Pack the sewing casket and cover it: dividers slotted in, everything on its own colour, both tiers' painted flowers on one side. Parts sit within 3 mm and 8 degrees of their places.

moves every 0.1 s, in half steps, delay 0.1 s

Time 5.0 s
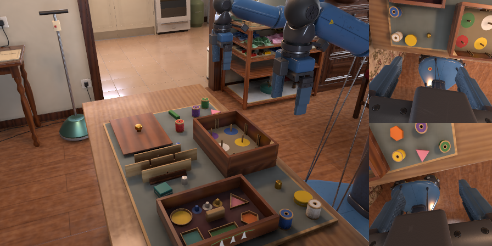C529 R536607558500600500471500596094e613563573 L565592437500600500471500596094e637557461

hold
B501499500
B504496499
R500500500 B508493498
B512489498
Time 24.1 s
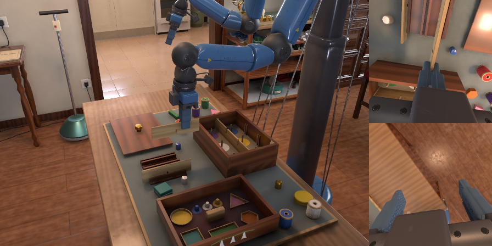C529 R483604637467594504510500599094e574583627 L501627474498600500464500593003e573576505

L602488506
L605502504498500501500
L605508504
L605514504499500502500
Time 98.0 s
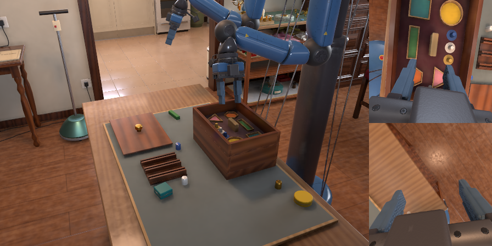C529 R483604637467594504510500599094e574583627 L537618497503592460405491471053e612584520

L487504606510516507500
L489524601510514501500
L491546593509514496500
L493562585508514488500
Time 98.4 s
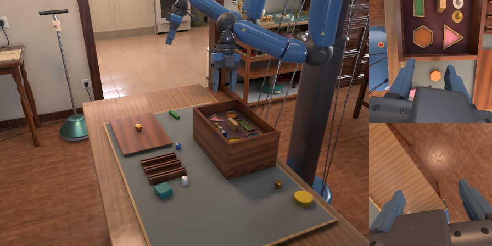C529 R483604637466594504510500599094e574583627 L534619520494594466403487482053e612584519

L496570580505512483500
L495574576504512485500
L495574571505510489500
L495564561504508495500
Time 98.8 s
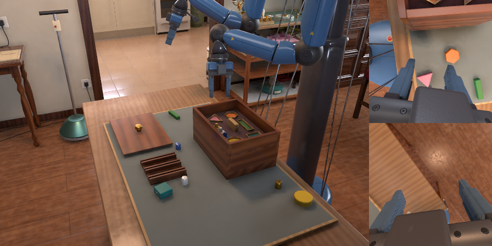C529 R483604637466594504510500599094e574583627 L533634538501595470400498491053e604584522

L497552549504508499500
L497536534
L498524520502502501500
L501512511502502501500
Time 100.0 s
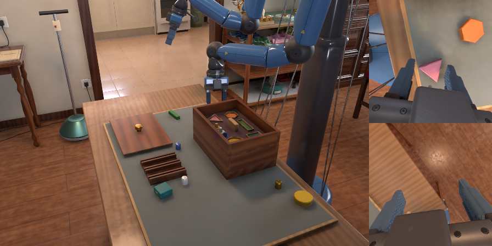C529 R483604637466594504510500599094e574583627 L532653549501596472400500497053e599583525

L501516498
L500508500
hold
hold
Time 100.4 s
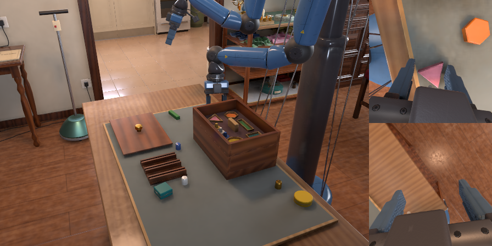C529 R483604637466594504510500599094e574583627 L532656548501596472400500497053e599583525

L500500500500500500483
hold
hold
L500498500
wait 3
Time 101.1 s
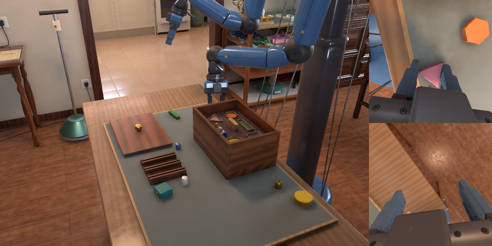C529 R483604637466594504510500599094e574583627 L532656548501596472400500497040e599583525

hold
L501480498500502500495
L500458494
L497436474500510500500
L495422451500518500500
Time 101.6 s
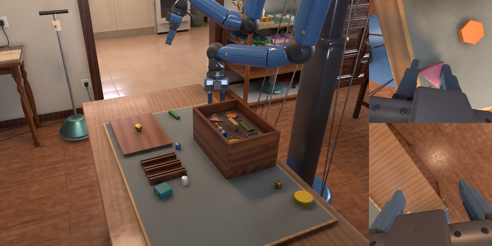C529 R482604637467594504510500599094e574583627 L531651548500596472400500498039e600583525

L492418438500524500500
L492418431498526499500
L491420427498526499500
L489422426498528499500
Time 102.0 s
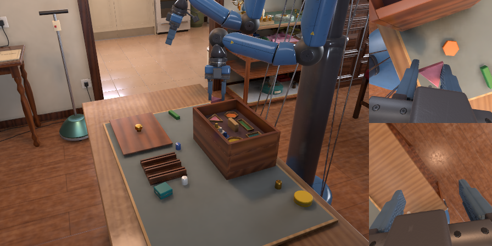C529 R483604636466594504510500599094e574583627 L530633535496596473401500515039e606584521

L490430425498530499500
L489440420498530499500
L489468414498532499500
L488498407498536499500
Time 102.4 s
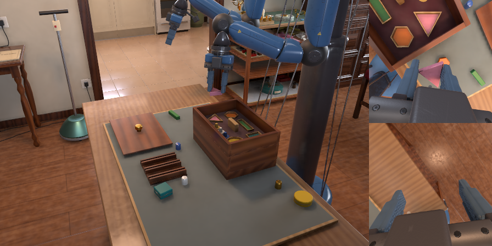C529 R483604637466594504510500599094e574583627 L528618518490596475407500537039e609584520

L489514414498534499500
L491518429499528502500
L493516450499518502500
L496512470498510499500
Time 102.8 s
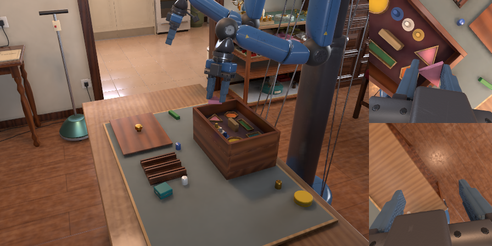C529 R483604636466594504510500599094e574583627 L525619500484596478419500558039e612584520

L497506487498506499500
hold
hold
hold
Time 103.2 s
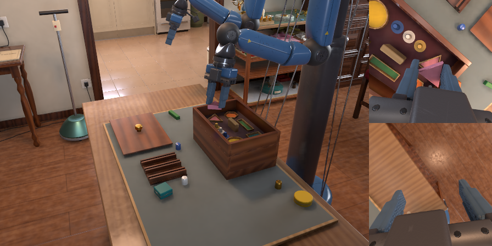C529 R483604637467594504510500599094e574583627 L525621496483596478422500562039e612584520

L502514501
L502528501
L499536502
L499538502502500499500
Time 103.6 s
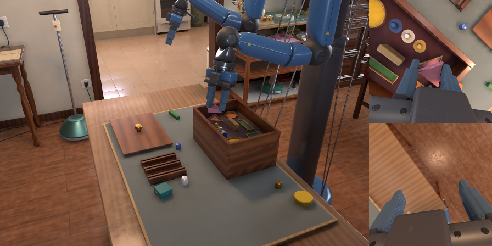C529 R483604637466594504510500599094e574583627 L525625496483596478422500562039e612584521

L502532501
L500522500
L500516500
L500512500
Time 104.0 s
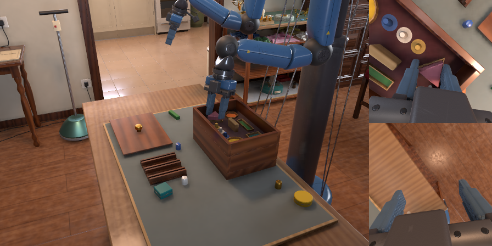C529 R483604637467594504510500599094e574583627 L525632496484596479422500562039e613584521

hold
L502502501
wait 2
L500502500500500500510
L500502500500500500508
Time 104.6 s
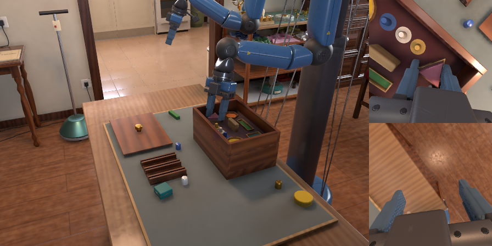C529 R483604637466594504510500599094e574583627 L525633496483596479422500562039e613584521

hold
hold
L500488500
L500470500
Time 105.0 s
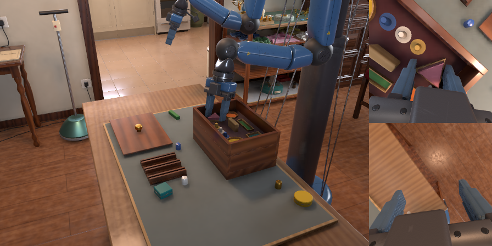C529 R483604637467594504510500599094e574583627 L525633496484596479422500562047e613584521

L499454502
L498444506500504500500
L495450519501516498500
L489468539503530497500
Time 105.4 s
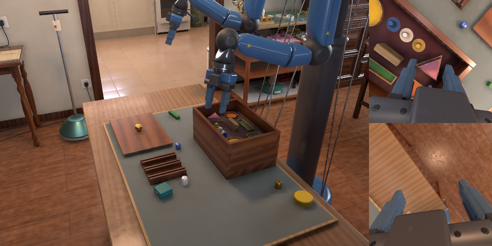C529 R483604637466594504510500599094e574583627 L525624497483596479423500563047e612584521

L485484554505544495500
L481492567506554493500
L481500574504558493500
L484506572504558493500
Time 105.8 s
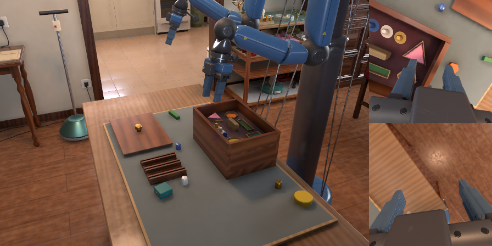C529 R483604637466594504510500599094e574583627 L522619508481598488446500584047e609584520

L487518563504550493500
L488536549502540494500
L492560537501532496500
L494582529501526496500
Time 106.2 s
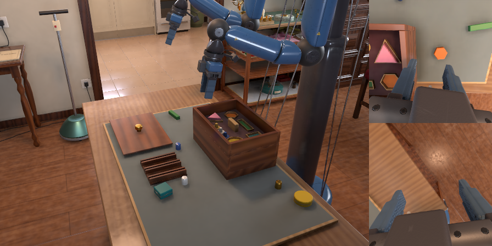C529 R483604637466594504510500599094e574583627 L518624522484599497483501598047e606584520

L495586526501520498500
L494574521501516498500
L496556515501512498500
L499536510500508500500
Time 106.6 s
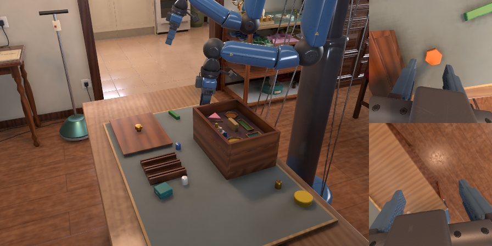C529 R483604636466594504510500599094e574583627 L517642528486599499500501600047e605584520

L501520504
hold
L500500500502500501500
hold
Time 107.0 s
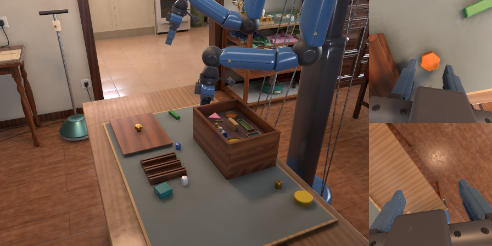C529 R483604637467594504510500599094e574583627 L517647530486599500503501600047e604584520

L501500498500500500500
L502506501
L502518501
L502528501
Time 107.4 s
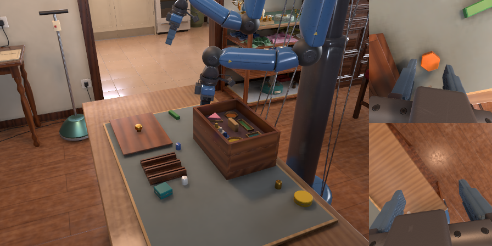C529 R483604637467594504510500599094e574583627 L517648530486599500503500600047e604584520

L502532501
L500528500
L500520500
L500512500
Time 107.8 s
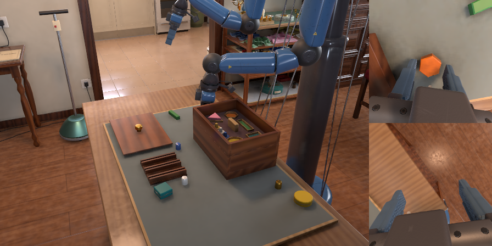C529 R483604637466594504510500599094e574583627 L517654530486599500503500600047e604584520

hold
hold
L500498500500500500484
hold
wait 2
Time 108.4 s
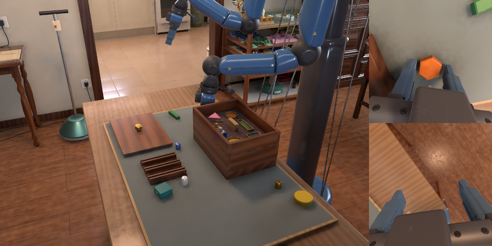C529 R483604637466594504510500599094e574583627 L517656530486599500503500600047e603584521

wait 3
L500500500500500500494
hold
hold
L501484498
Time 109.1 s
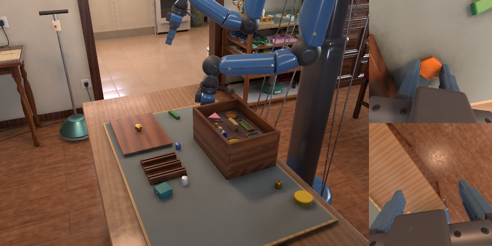C529 R483604637466594504510500599094e574583627 L517656530486599500503500600035e603584521

L502464499
L506440493
L512422487
L517414482500502500500
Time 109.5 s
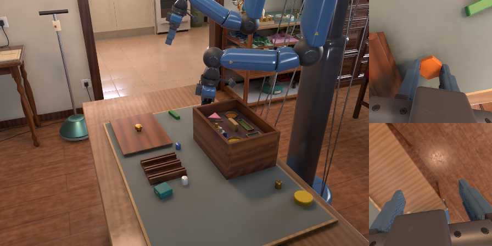C529 R482604637467594504510500599094e574583627 L518646528486599500503500600035e605584520

L522410479501504498500
L523412475501504498500
L523416475500504500500
L529432469498504499500
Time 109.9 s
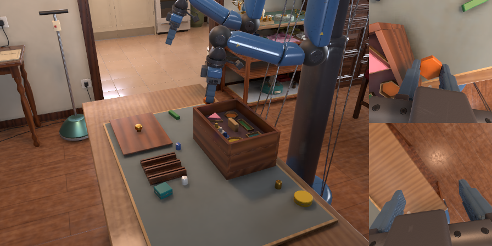C529 R483604637466594504510500599094e574583627 L523626524486599501506500600035e609584520

L537454463499506498500
L547480451501506498500
L554498440500506500500
L552510446500508500500
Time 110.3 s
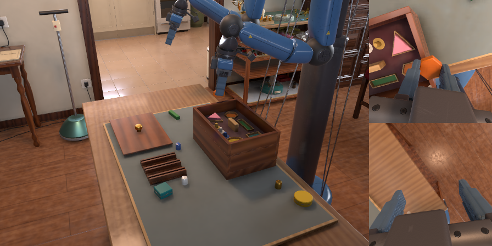C529 R482604637467594504510500599094e574583627 L532618514487599502510499599035e614584520

L540514459498506499500
L526514472498504499500
L517508482
L507504491
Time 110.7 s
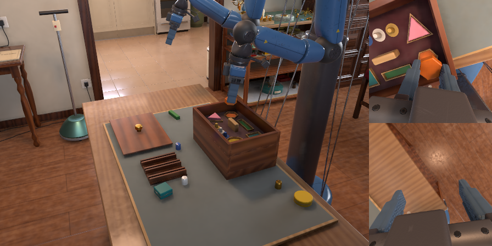C529 R483604636466594504510500599094e574583627 L540621506487599502514500599035e622583523

hold
L500500500
hold
L502502501
L500514500
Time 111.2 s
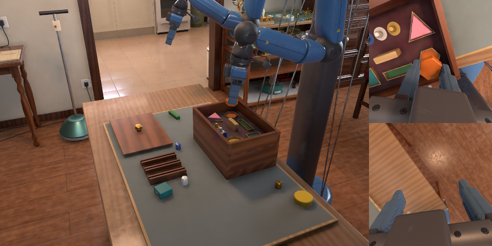C529 R483604637466594504510500599094e574583627 L540621505487599502514500599035e623583524

L501528498
L501536498498502499500
L500538500
L500532500
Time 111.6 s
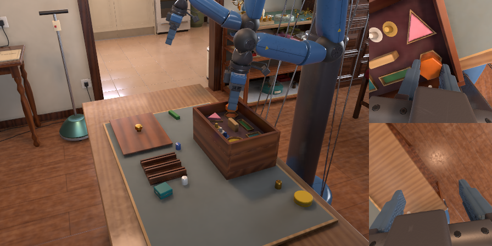C529 R483604637467594504510500599094e574583627 L540628505487599501515501599035e624582524

L500524500
L500518500
L500512500
L500506500
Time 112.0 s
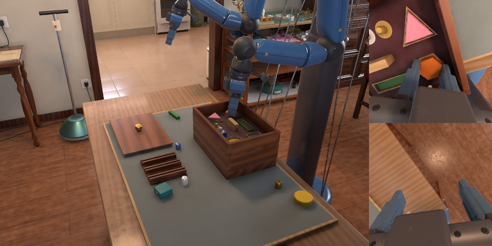C529 R483604637466594504510500599094e574583627 L540633505487599501515501599035e625582524

hold
hold
L498500499500500500500
hold
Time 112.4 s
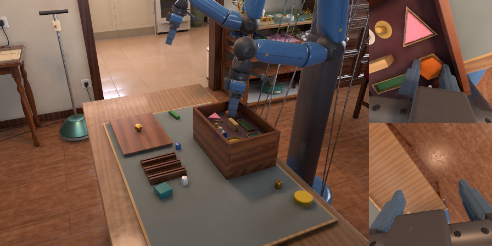C529 R483604637466594504510500599094e574583627 L540633505487599502515501599035e625582524

hold
L500500500
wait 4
L500500500500500500510
L500500500500500500508
hold
hold
hold
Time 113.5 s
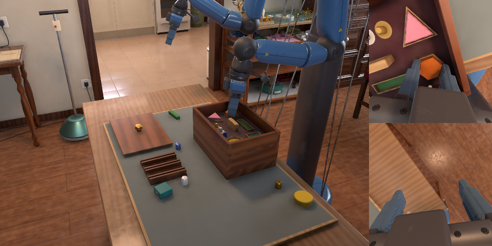C529 R483604637466594504510500599094e574583627 L540633505487599501515501599035e625582525

hold
hold
L500490500
L500474500501500498500
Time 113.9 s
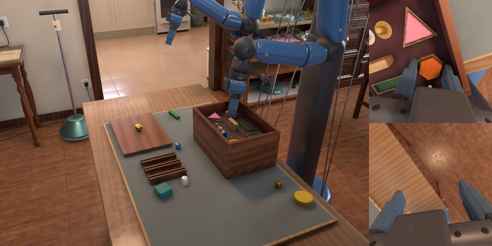C529 R483604637466594504510500599094e574583627 L540633505487599501515501599043e625582525

L501456498501498498500
L499444496500498500488
L498446479499494502500
L496460455499484502500
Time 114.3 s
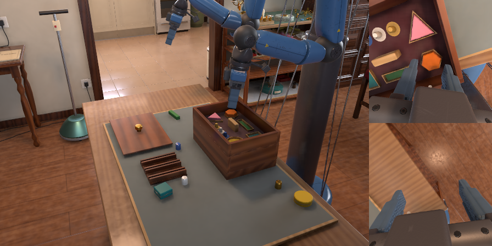C529 R483604637466594504510500599094e574583627 L540622504487599501514501599043e623583524

L498474433501476502500
L504482412501470504500
L511488401499466504500
L518492399499466504500
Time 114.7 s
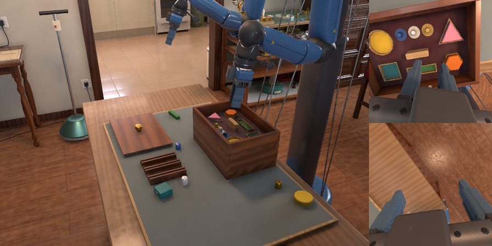C529 R483604637466594504510500599094e574583627 L540617487484599499494500600031e617583525

L526494401498466506500
L533498403496466505500
L539502405496464505500
L547506407496464505500
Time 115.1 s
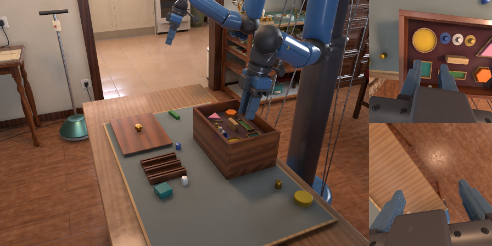C529 R483604637466594504510500599094e574583627 L547616465481598494468500595031e611584523

L551510415497464503500
L553516421495464503500
L547534434495468503500
L540556453497474503500
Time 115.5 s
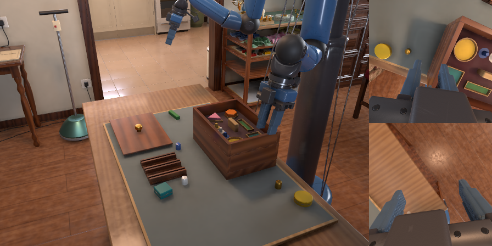C529 R483604636466594504510500599094e574583627 L558619447480597487444500583031e609584521

L534572466497480503500
L530584473498482501500
L527582478498484501500
L521570483498486501500
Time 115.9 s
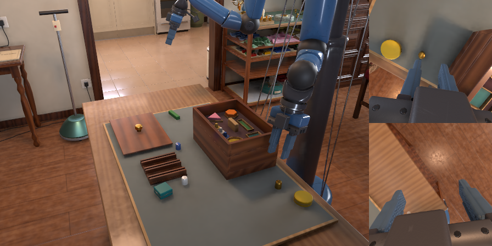C529 R483604637466594504510500599094e574583627 L565635439480596483432499573031e609584522

L515552490498490499500
L512532495498494499500
L506516500
hold
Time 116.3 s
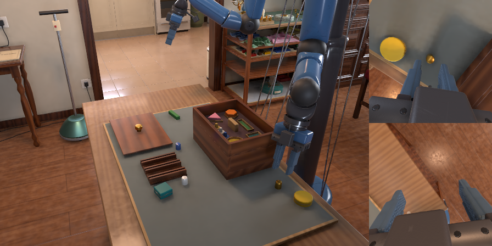C529 R483604636466594504510500599094e574583627 L568645437481596480427500568031e609584523

hold
L500500500
hold
L497510497
L493524494
